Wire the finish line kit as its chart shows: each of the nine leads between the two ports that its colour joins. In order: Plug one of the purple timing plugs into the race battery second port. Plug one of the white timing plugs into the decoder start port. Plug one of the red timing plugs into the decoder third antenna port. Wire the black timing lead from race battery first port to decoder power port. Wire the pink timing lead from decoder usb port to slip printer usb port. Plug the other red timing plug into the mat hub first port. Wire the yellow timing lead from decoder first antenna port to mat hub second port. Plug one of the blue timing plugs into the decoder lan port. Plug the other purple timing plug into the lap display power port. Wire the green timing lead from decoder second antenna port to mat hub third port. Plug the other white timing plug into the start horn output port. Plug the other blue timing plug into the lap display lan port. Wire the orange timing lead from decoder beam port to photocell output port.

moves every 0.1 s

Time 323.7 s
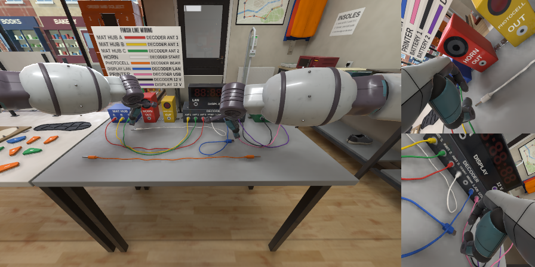C533 R542584384538592508500491600008t524538633i526579635m508554593e624518302 L409585412462592500523509403006t524461633i526423635m509446593e367516296 E500533

hold
R490504499500500498500 L502502500499500503500
R480509499500500496500t500498500i500502500e478497515 L504505499498500506500
R471518499500499494500 L505507500498500508500
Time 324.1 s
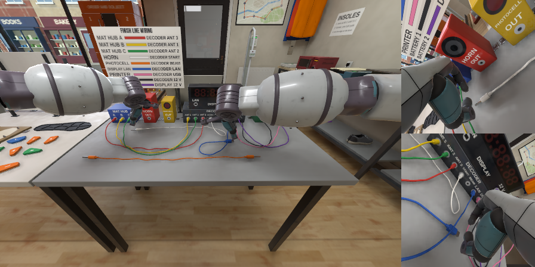C533 R538586384540591508500491600009t524537633i526579635m508554593e620518306 L409585412458591498523509403006t524461633i526423635m509446593e369516297 E500533

R471524499500499492500 L505508500498500508500
R479526498500499494500 L504508500498500508500
R490521499500499496500 L504508500498500507500
R502513500e498504502 L505507499499500507500
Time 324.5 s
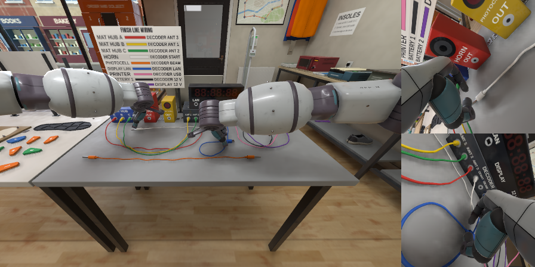C533 R530595383548588508498492600011t524536633i526581635m508554593e610522312 L410589412448585496522508403006t524461633i526423635m509446593e374516301 E500533

R509505500e505499497 L505507499499500508500
R512501500 L503509499498500508500
R511500501 L503510500498500508500
R510501501 L503511500498499508500
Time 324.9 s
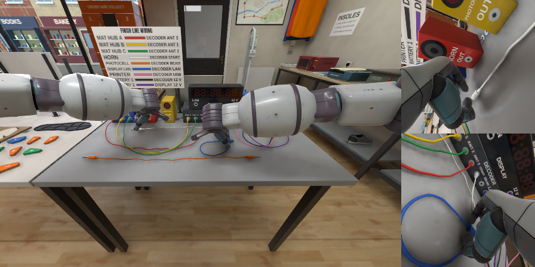C533 R534597383548587509498492600011t524536633i526581635m508554593e612522311 L411592412439579494521509403006t524461633i526423635m509446593e379517305 E500533

R509501501 L502511500498499507500
R505502500 L502510500499500505500e510501507
R501503500 L501509500e505502504
L500508500e502503502
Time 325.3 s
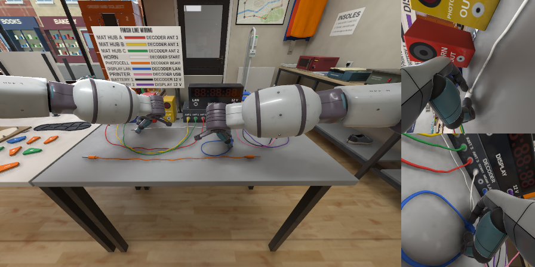C533 R536597384548587509498492600011t524537633i526581635m508554593e614522310 L412596412433574492521509403006t524461633i526423635m509446593e382518308 E500533

R499503500 L500508500e502502502
Rt501499501 Le501501501
R500503500t501501501i500498500 Lt501499501i500502500
Rt501504501i500495500 L500504501t501495501i500505500
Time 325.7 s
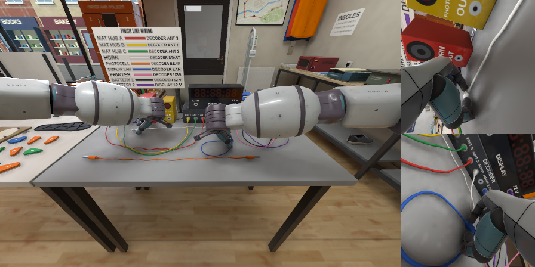C533 R536597384548587509498491600010t523537633i526581635m508554593e614522310 L412597412433574493521509403006t523460633i526423635m509446593e383518309 E500533

hold
Ri501495500 Li500505500
Rt501502500i501495500 Lt501497500i501505500
R500504501500500500500i501495500 Lt501502500i501506500
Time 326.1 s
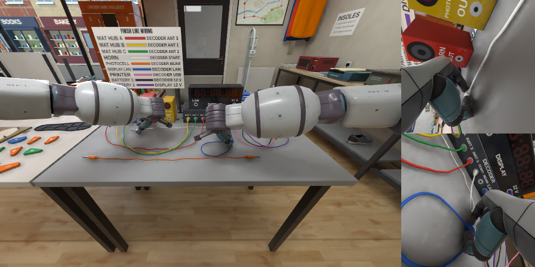C533 R536597384548587509498491600004t524540633i527576636m508554593e614522311 L412597412433574493521509403000t523456634i527426636m509446593e383518309 E500533

Rt501499500i499500500 Lt501497498i501505498m500500499
Rt501503499i501495498m500500498 Lt502492495i502509494m500500496
Rt502509496i502490495m500499496 Lt502487493i503512492
Rt502513494i503486493 Li502512494m500500496
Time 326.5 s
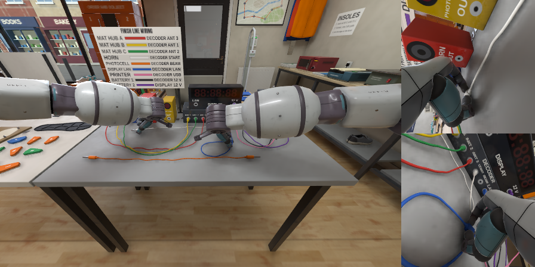C533 R536597384548587509498491600002t524541632i527573635m509554591e614523310 L412597412433574493521509403000t524456632i527427635m509446590e383518309 E500533

Rm500500496 Li502513494m500500496
Ri502487494m500500496 Lm500500496
Rm500500496 Lm500500496
Rm500500496
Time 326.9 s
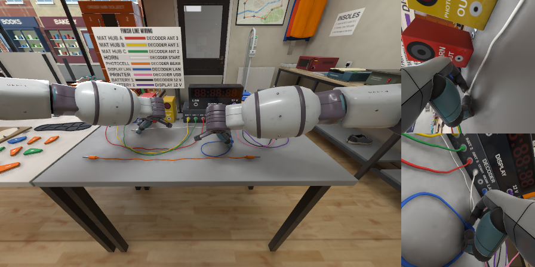C533 R536597384548588509498491600001t524542632i527573635m509554586e614523310 L412597412434574493521509403000t524456632i527427635m509446585e383518309 E500533

Rt502512495m500500496 Lm500500496
R499503500 L500503500
R492502500m500500497 L500500500m500500497
R483500499 L500495500m500499498
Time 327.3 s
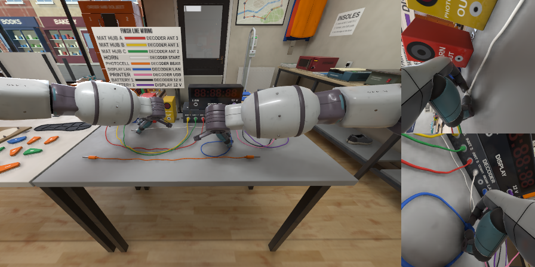C533 R534597384547588509498491600001t524542632i527573635m509554582e613523311 L412597412433574493521509403000t524456633i527427635m509446581e383518308 E500533

R471497498m500501498e475496513 L500487500t502489495i502511494m500499498
R464495497e469493515 L499481499499501500500t501493497i501507496m500499498
R468493498t501509496i502489495m500502498 L499483498499507500500t501495498i501505497m500499499
R478494499t501505498i501493497 L500487498499513500500
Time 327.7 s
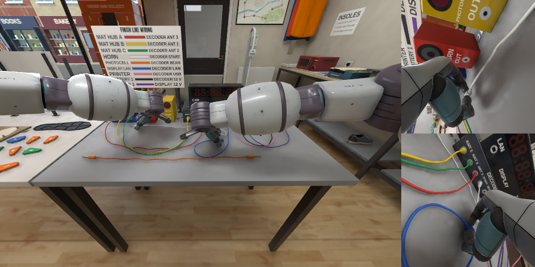C533 R522595383548587509498491600002t524542632i527573635m509555579e603520316 L412590411433574495517508402000t524456633i527427635m509444578e381515306 E500533

R484495499500496500500 L500490498499517501500t501494497i501506497e480492483
R486494500500491500500 L501491499500518501500t501493497i501507497e478493481
R487491500500487501500 L500492499500518500500t501491496i501509496e478493480
R487489501500484501500t501506498 L500492499499518499500t501490495i502510495e478496480
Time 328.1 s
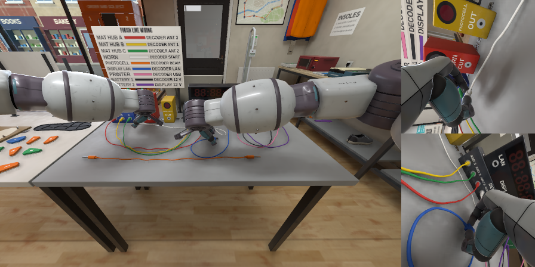C533 R515592383547587514487491599003t524542632i527573635m509556578e601519316 L412587412433573511492507401000t524456633i527427635m509444578e372512299 E500533

R487487501500483501500 L501493498499519500500t501489494i502511494e475505479
R487484503500482501500t501508497i502491496 L502492499499519500500t502487494i502512493e474515480
R487482503500482501500t501509496i502490495 L501493500499519500500e476513480
R488479504500482501500t501511496i502489494 L501493500499518500500t502486494i503513493e481503481
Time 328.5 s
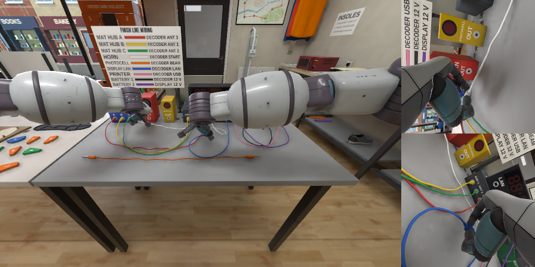C533 R510586384541587525462491592002t524542632i527573636m509556578e606516313 L413583412437573527465505406000t524456633i527427635m509444578e363515291 E500533

R489477505500482501500t502512495i502488493 L503493500499518500500
R490475506499482501500t502513495i502486493 L504493500499519499500
R490475509499482501500 L503494501499519499500
R489475511500482501500e510491492 L502495501499519500500
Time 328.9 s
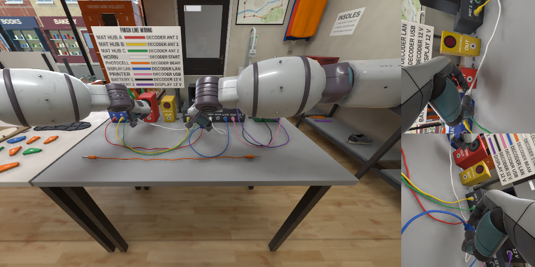C533 R504575387534588535439492579002t523542633i527573636m509556578e610513310 L415580413446573542441504419000t524455633i528427636m509444578e356515284 E500533

R490476512500482501500e507490493 L504496502499519500500
R492476514500483501500 L504496502499518499500e490506489
R493477517499483501500 L504495503499518499500e492507492
R493478519499482501500 L504497504498519500500
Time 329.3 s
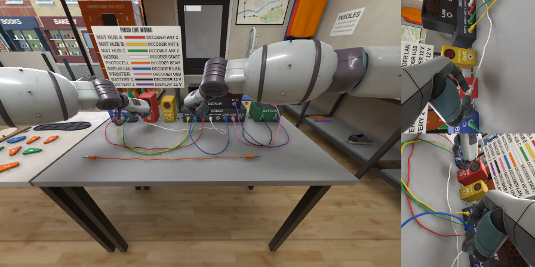C533 R500565393524588542421492561002t523542633i527573636m509556578e612509308 L417578414459574554422502437000t524455633i528427636m509444578e353517280 E500533

R493478521500482501500 L505497505498519500500e497500496
R494479523500482502500 L505498505499519500500e498508500
R495482525500482501500 L504498505499519500500e498512501
R496486526499482501500 L503499505499519500500e499512502
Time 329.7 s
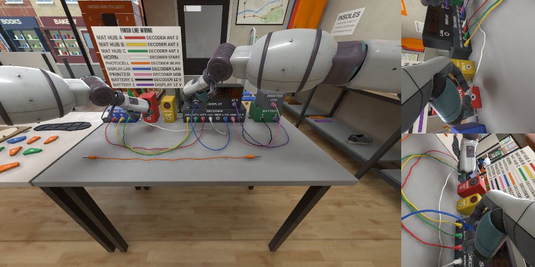C533 R497557403512588546408492538002t523542633i527573636m509556578e611509309 L420577416474574562408500461000t524455633i528427636m509444578e352519279 E500533

R496489527499483501500 L503498507499518499500
R497492528500483501500 L503498507498518499500
R497496529500483501500 L502499507498519500500
R498499530500484501500 L501500507499518500500
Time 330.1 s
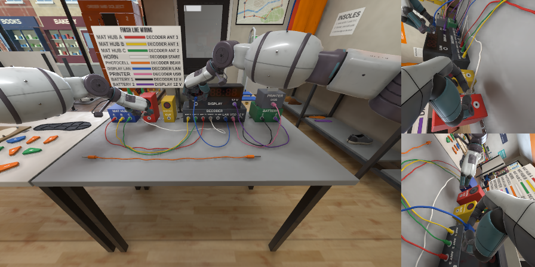C533 R495552414499588547401491514002t523542633i527573636m509556578e605517314 L422576419491575566401500486000t524455633i528427636m509444578e352526282 E500533

R499501527500490500500e480516512 L501500507500512500500
R500502522e484507508 L501500505500506500500
R500500512e491501504 L501499502t502489494i501512493e503500503
R500500503501500500500e497499501 Lt502493497i500509496e501497501
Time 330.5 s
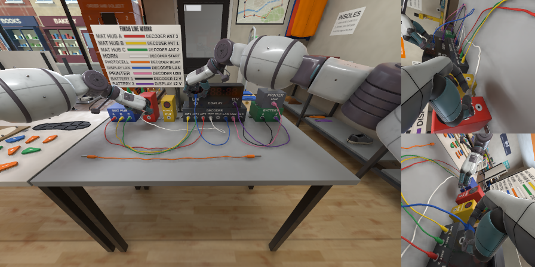C533 R494553423494589546401491505002t523542633i527573636m509556578e598522318 L423576421499575566400500498000t524455633i528427636m509444578e354529285 E500533

Rt503512495i503488493 Lt502495498i500507497
Rt502507497i502492495 Lt501495497
Rt502506498i501494496 Lt501494497
Li501506497
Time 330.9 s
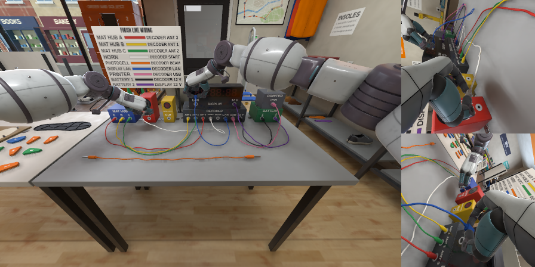C533 R494553423494588547401491505002t524542633i527573636m509556578e599522318 L423576421498575566400500498000t524456634i527428636m509444578e354529285 E500533

R500504499 L500504499
R500513498 L499512498
R499523500501499500500 L498522499
R499530502 L497529502e500511501
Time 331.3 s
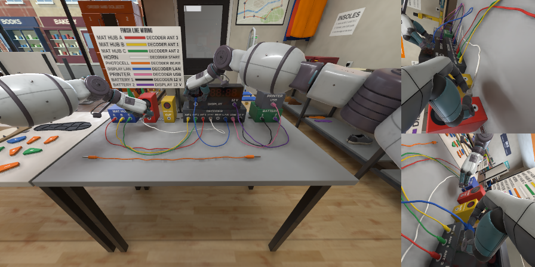C533 R494558423494588547401491505002t524542633i527573636m509556578e599525318 L422581421498575566400500498000t524456634i527428636m509444578e354532285 E500533

R499528506501499499500 L497528505500500499500e502511504
R500521510502498499500 L498520509
R499511509 L499511509
hold
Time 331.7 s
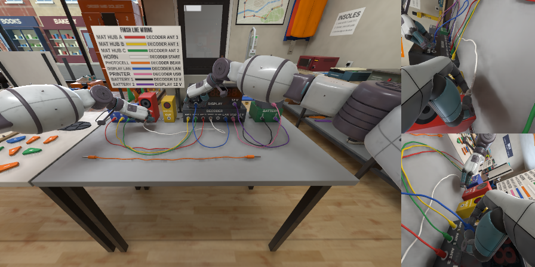C533 R494567426494587549400492502002t524542633i527573636m509556578e598530319 L421590424499575566400500498000t524456634i527428636m509444578e356536287 E500533

R500500501
hold
hold
hold
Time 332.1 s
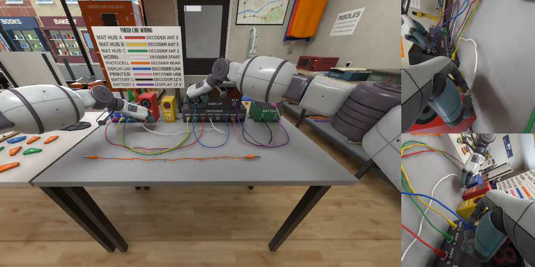C533 R494567427494587549400492502002t524542633i527573636m509556578e598531320 L421590424499575566400500498000t524456634i527428636m509444578e356536287 E500533

R501501502 L499501501
R501500503499499500500 L499501501
R500500504 L500500502
R499500505 L500500502
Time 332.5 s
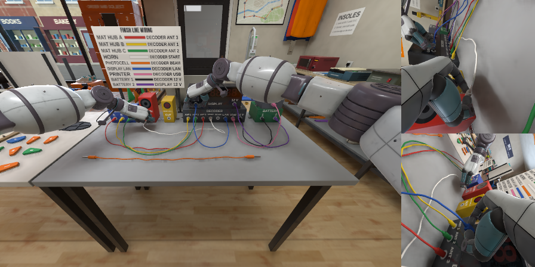C533 R494568428493587548400492502002t524542633i527573636m509556578e597531320 L421590424499575566400500498000t524456634i527428636m509444578e356536287 E500533

R500500504 L500501503
R500500503 L500501505
R500500503 L501500506
R500500503 L500499507
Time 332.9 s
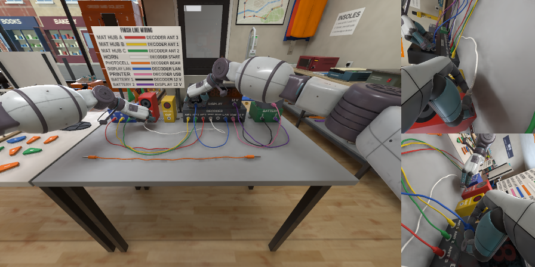C533 R494568429493587548400492501002t524542633i527573635m509556578e595532321 L421590426499575566400500498000t524456634i527428636m509444578e357537289 E500533

R500500503 L499500508
R501500503t501508497i502491496 L500500508
R501501503t501509496i502490495 Lt501492496i501507496
Rt501511495i502489494
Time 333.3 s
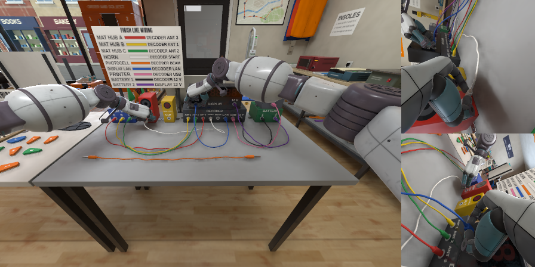C533 R494567430493587548400492501002t524542632i527573635m509556578e595532321 L421590429499575566400500498000t525456633i527428636m509444578e359537291 E500533

Rt501512495i502487494 Lt501491496i502509496
Rt501514494i502486493 Lt501489495i502510495
Rt502516493i503484492 Lt501491496i502508496
R501501503t502517492i504483491 Lt500497499i500503499
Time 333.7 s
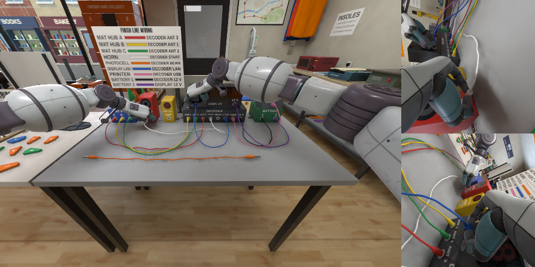C533 R494568430493587548400492501002t524542633i527573636m509556578e595532321 L421590429499575566400500498000t525456633i527428636m509444578e359537291 E500533

R501501504i504483490 L500501501t500501500i499500500
R500501503e499496499 L500502500i499499500
Re499498500 L499503500t500502500i500498500
Rt505518491i492487492 L498504500i500498500
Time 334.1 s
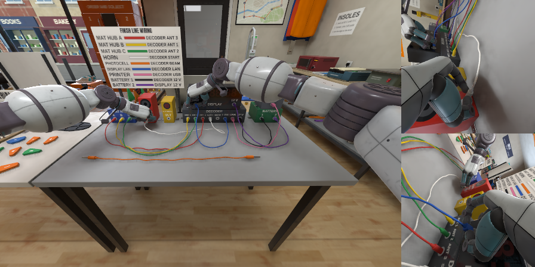C533 R494568431493587548400491502000t522542633i539569634m509556578e594531321 L421590429499575566400500498002t525457633i527427636m509444578e358538291 E500533

R497501500500500500500 L498506500t500503500i500497500
Lt500503500
L500502500t500502500
hold
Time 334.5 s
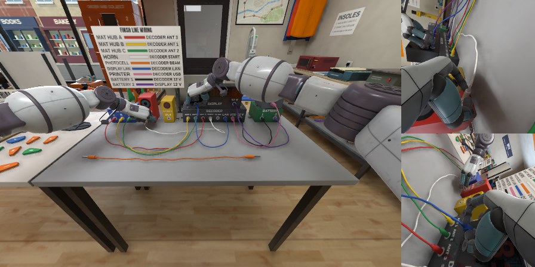C533 R494567431493587548400491502000t523542633i539569635m509556578e594531321 L421591428499575566400500498006t525460633i527424636m509444578e358538291 E500533

Rt507518491i492486491 Lt499495500i500504500m500502515
Lt499494500i500505500
L499501500i501505500
R501500502i502484491 Lt501498498i501503498m500499502
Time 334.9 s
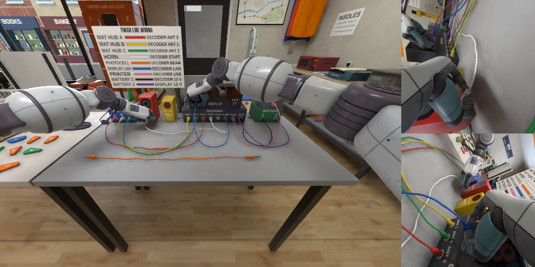C533 R494567430493587548400491502002t524542633i527572636m509556578e594531321 L421592428499575566400500498000t524456634i527426637m509446593e359538291 E500533

Lt502492495i502510494m500500497
Lt503486492i503515491m500501496
Lt502484492i503516491m500500496
Li503517491m500500496
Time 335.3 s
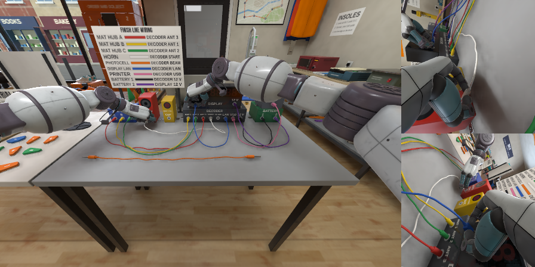C533 R494567430493587548400491502002t525542633i527573636m509556578e594531321 L421592428499575566400500498000t524455632i528428635m509447589e359538291 E500533

L500500501t502484492m500500496
L501500501m500500496
R502501502 L502500502m500500496
R502501503 L502500503e503496503
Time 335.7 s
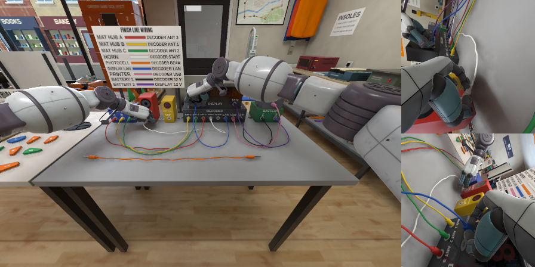C533 R494567430493587548400492502002t525542633i527573636m509556578e594531321 L421592429499575566400500498000t524455632i532429635m509446584e359538291 E500533

R502501504 L502500504t503484493m500500496
R502501505 L502501505
R502501505 L502501506
R502501506 L502501506i498516490m500498498
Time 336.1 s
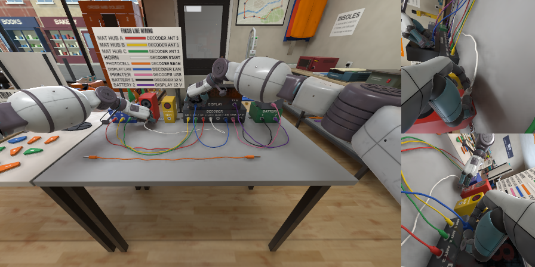C533 R494568431493587548400492501002t526542633i527572636m509556578e593532322 L421592430499575566400500498000t525455632i532429635m509446580e360538292 E500533

Lt501492497i498510495m500499500
R502502506 Lt499500500i499500500m500501501
hold
Lt499500500i501500500
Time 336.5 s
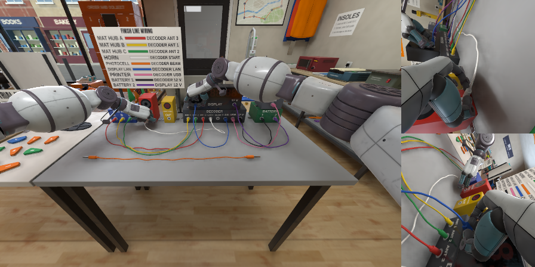C533 R493567432493587548400492501002t527542633i527573636m509556578e593532322 L421592430499575566400500498000t525457632i532427636m509446580e360538292 E500533

L500502503t500501500i501500500
Li500499500
Lt500504500i499496499m500500501
Lt500504500i499496499
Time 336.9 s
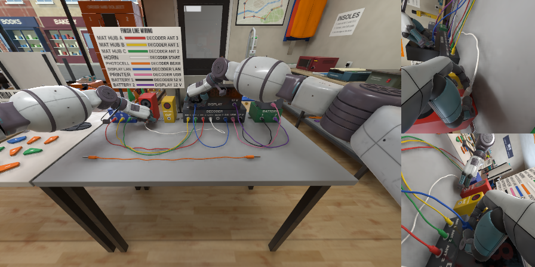C533 R493567432493587548400492501002t528542633i527573636m509556578e593532322 L421592431499575566400500498002t525458632i532425636m509447581e360538293 E500533

Rt501518491 Lt500503500i500496499
Lt500500501i499499500m500500503
Rt500509496i501491496 Li498500500m500500507
R502502504t501500500i500499500 Lt499500500i496500500m500500508
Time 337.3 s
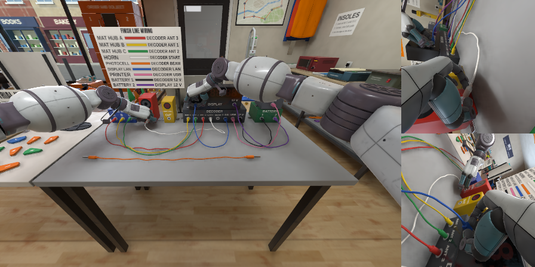C533 R493567432493587548400492501002t527542633i527573636m509556578e593532322 L421592431499575566400500498006t525461633i531422635m509447584e360538293 E500533

R502502503t500499500i500501500 L500501500m500499507
Li498500500m500499505
R501502501t500499500i500501500 L500500497496499500500t500501500i498500500
R500501499t500499500 L500500493489497499500
